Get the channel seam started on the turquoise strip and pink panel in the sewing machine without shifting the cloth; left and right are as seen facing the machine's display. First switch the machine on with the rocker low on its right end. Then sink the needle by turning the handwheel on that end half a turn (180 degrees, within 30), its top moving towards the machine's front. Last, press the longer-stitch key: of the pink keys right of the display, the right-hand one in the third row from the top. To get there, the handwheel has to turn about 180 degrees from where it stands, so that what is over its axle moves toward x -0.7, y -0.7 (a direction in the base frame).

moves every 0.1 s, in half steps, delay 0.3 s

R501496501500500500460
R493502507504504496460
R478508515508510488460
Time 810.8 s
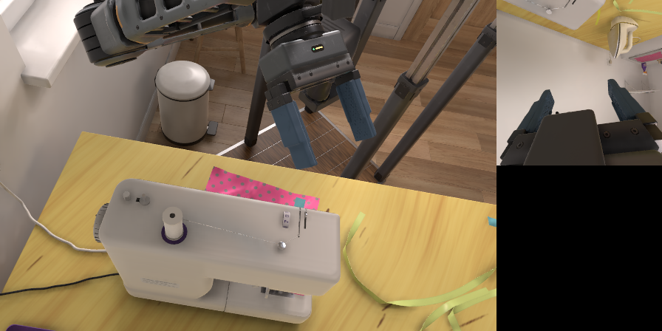C556 R535583315542553426582513556094e450610392

R460518525515518481500
R442528536522526474500
R430534542527532468460
R425538545530534462460
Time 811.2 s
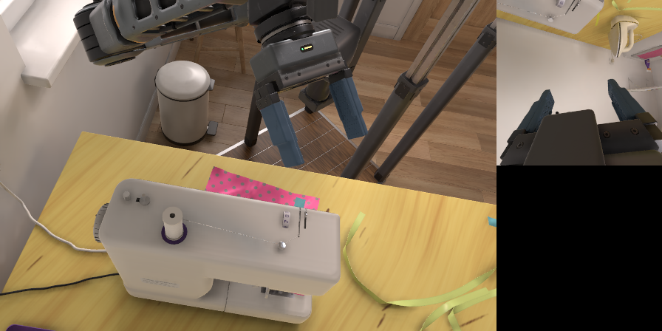C556 R532584316541553426584508553094e449611394

R423540546530534462460
R423540546532534464460e486546570
R422540547532536464460e492546567
R423538546532536464460
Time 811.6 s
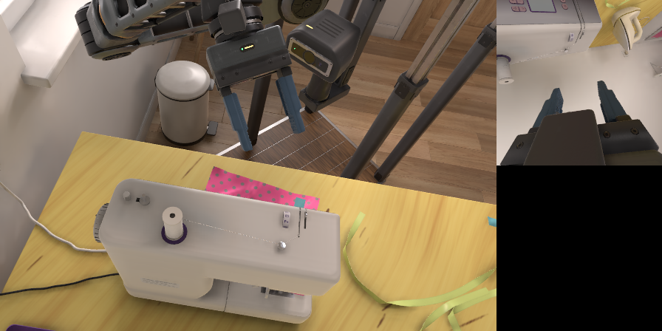C556 R515593326538559428592474528056e444620407

R426538546532534464466
R423538546532534464500
R423540546530534462500
R426540543530534462500
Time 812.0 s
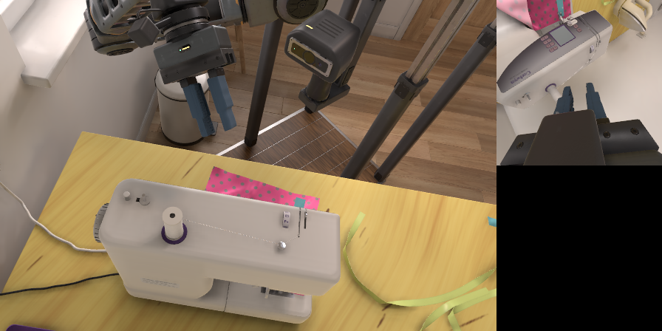C556 R497603335537565433584446494020e441630422

R429542540532534464500
R430544539532536464500e511530546
R433546536532536464500
R433550533532534464500
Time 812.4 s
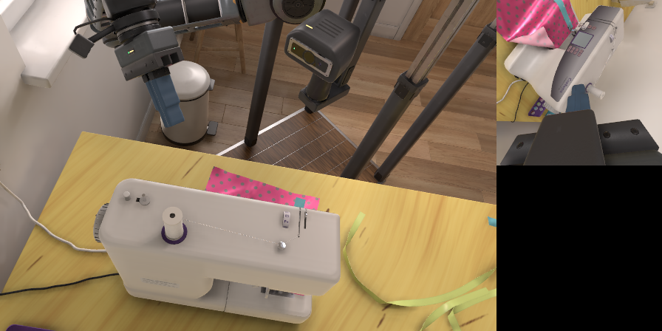C556 R480612345540568439559430459000e442638437

R436552530532534464500
R440554526532534464500
R444558519532536464500
R448566514532536464500
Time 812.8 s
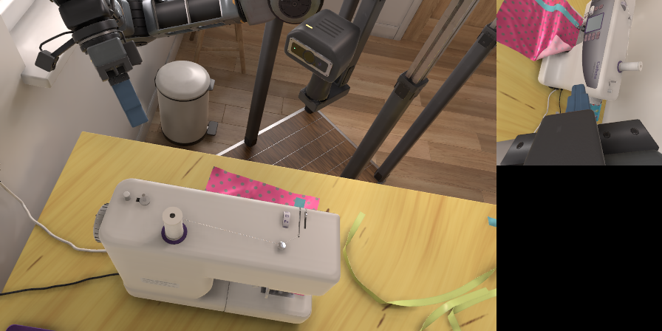C556 R465624352544571445523431431000e444645448

R455572504530534465500
R460580493530534465500e516532498
R471592478530534465500e518538484
R482602464530534465500
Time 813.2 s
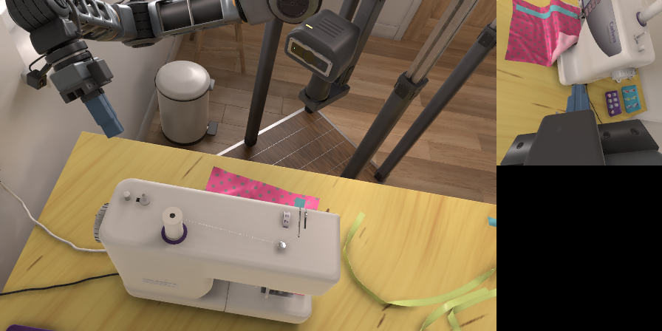C556 R452638356550570449485449415000e447650454

R490604458529532467500
R493598458526530470500
R495580465521524475500
R495556476515518484500
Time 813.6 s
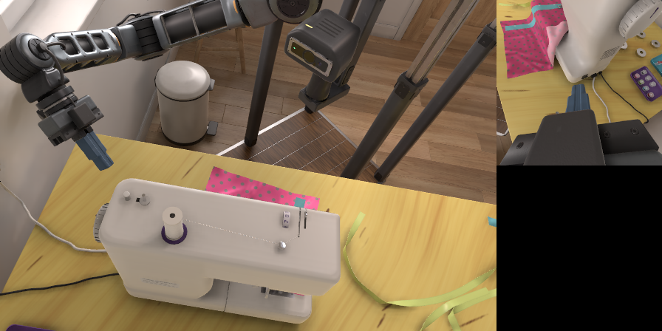C556 R446657351555567451455474414000e451658451

R500530486508510491500
hold
R500498500
hold
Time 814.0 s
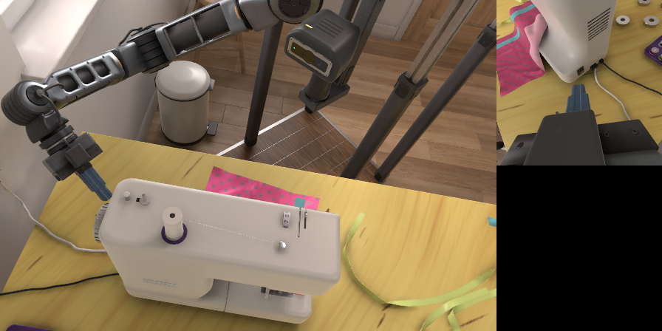C556 R444676343559564451437500423000e454663446

hold
hold
R501494501
R503492503
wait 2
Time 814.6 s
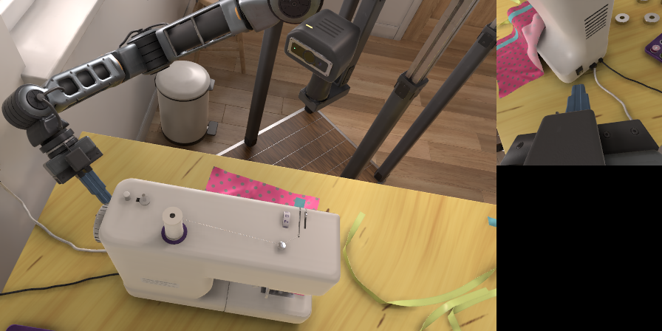C556 R444677343559564451436500423000e454664446

hold
R507510490
R512530476
R520550461
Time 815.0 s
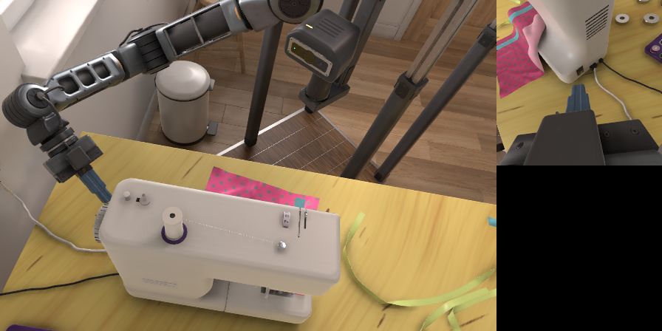C556 R444676343559564451436500423000e454663446

R524564454
R528560455499502501500
R529548464e521526475
R530526477e517522485
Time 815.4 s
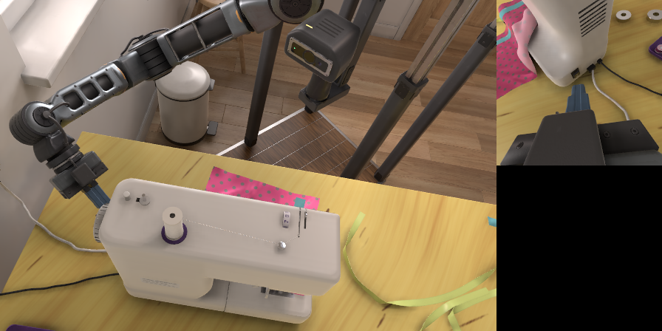C556 R447685336560564451437500423000e456666443

R529506489e511514497
R524496498e507510501
R517496500
R513498501
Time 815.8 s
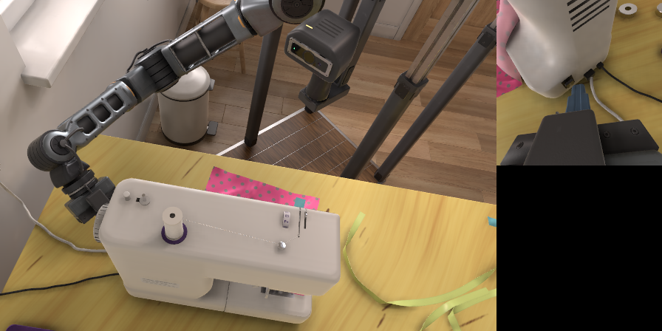C556 R453694330559564451436500423000e460671438

R504496501
R482490502501496501500
R458478501501492501540
R454444490503482503540
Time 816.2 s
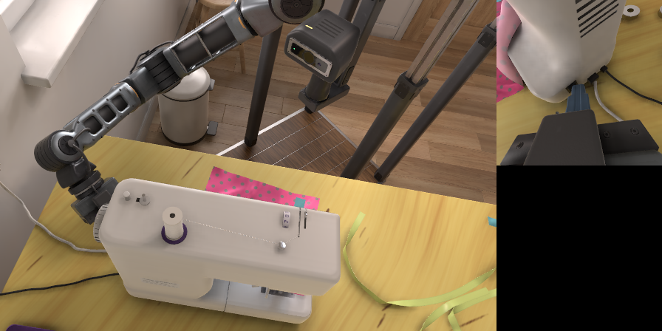C556 R456694329558564450435499424000e461672438

R468410478503472506540
R482394472504470507540
R491398472504470507540
R495420476503476506540
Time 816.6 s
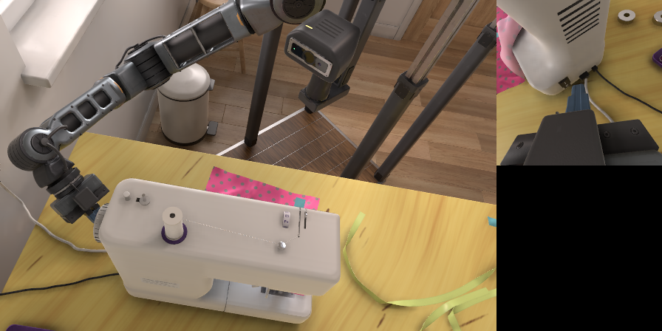C556 R448686328562566457444500417001e455664433

R498448484500484503540
R500472494500492500540
R500488500500498500540
hold
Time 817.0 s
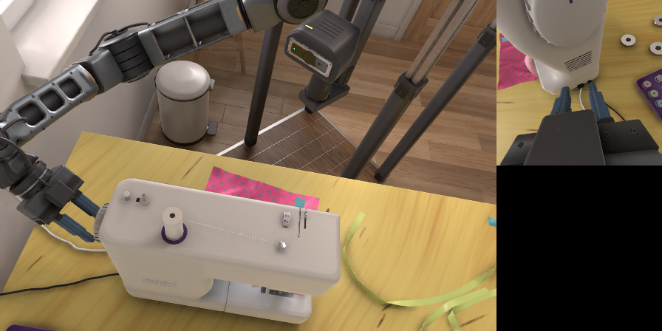C556 R446667322566569472461499408037e447645418

hold
R503498500
hold
hold
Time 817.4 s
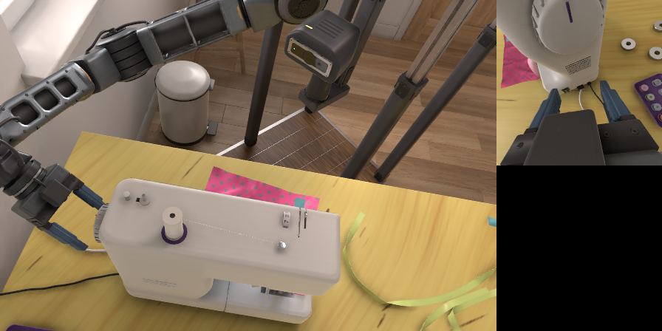C556 R446665321567569473463500407068e446642416

R501498501
hold
R501498501
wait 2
R503476497504494501500
R503454491509488503500
R505428486513480504500e491412442
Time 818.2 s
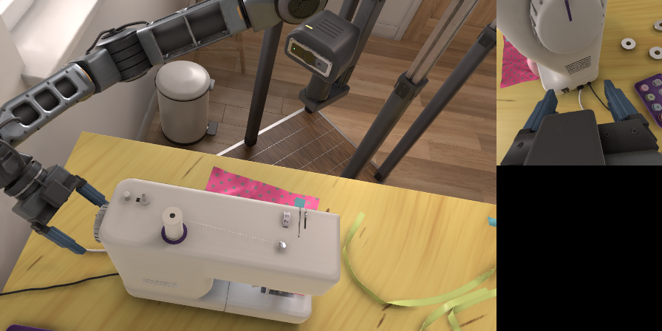C556 R446665321567569473463499407081e447642416

R509414481516474504500e495382427
R518420481516474504500e505384431
R528442485513480501480e511416447
R532472492507488501500e506454479
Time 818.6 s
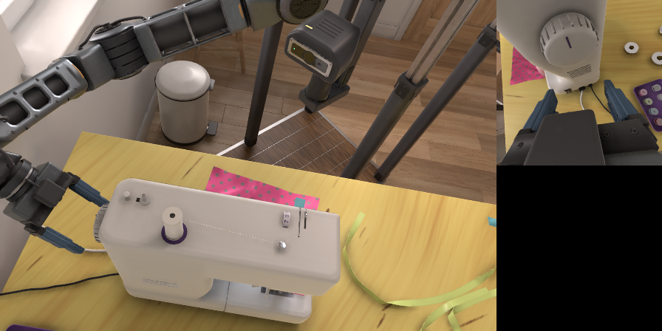C556 R446656319568572483471505404081e445632409

R531496496501496501474e497478500
R518500501e495490506
R506496503500500500500
hold
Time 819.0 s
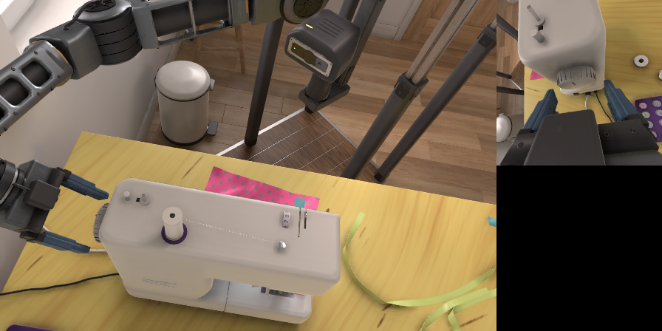C556 R452644316568574500486513402081e447613398

R503498500
hold
R503498500497500500493
R501498499487500502504
R503498497472500504500
